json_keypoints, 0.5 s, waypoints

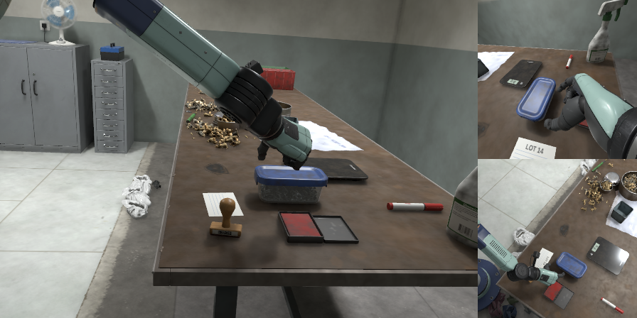R 268 650 136, -48 45 -75, 70 72 -2, 48, tips 15 4 124, 15 89 125, 6 44 74, -10 40 66, -22 39 60. Camera 707 -51 393, -59 74 -31, 77 64 7
{"arm": {"points": [325.6, 595.4, 226.3, 244.1, 625.4, 136.8, 291.3, 673.9, 135.7], "thumb": [15.1, 3.7, 124.5], "index": [15.2, 89.3, 125.4], "middle": [6.0, 43.5, 74.5], "ring": [-9.7, 40.0, 65.8], "little": [-21.7, 38.9, 59.5]}}

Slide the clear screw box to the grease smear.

{"arm": {"points": [367.3, 638.9, 168.2, 280.9, 672.3, 84.7, 328.2, 720.5, 82.4], "thumb": [14.5, 4.6, 124.1], "index": [14.7, 89.5, 124.9], "middle": [6.0, 43.5, 74.6], "ring": [-9.7, 40.2, 65.7], "little": [-21.5, 39.0, 59.4]}}
